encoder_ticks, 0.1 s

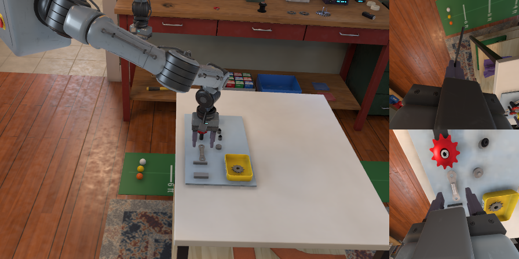R joints 63 62 -92 89 -64 -12 61, 430 -412 59, 0 0 -100, 81 -59 0, 54. L joints 74 31 -88 67 -78 -10 152, 568 246 129, 0 0 -100, 47 -88 0, 3. Torso joints 525. Base. Camera -372 -1293 984, 53 61 -59, 79 -61 7
2763,2752,1001,3066,1325,1910,2743,54,2888,2405,1045,2808,1158,1936,3781,3,525,0,0,2048

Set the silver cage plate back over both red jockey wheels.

2761,2750,1001,3063,1327,1909,2742,54,2888,2405,1045,2807,1158,1936,3781,0,525,0,0,2048
